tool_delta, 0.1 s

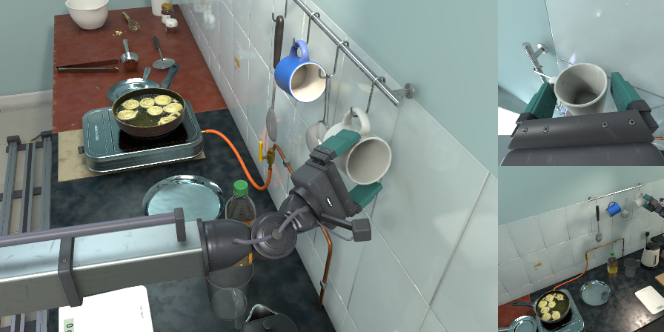R 182 479 588, 76 -31 57, 47 87 -14, 90. Base. Camera 1084, 1 64 77, 100 -2 0

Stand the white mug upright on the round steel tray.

R500500508501501501497 B500500500
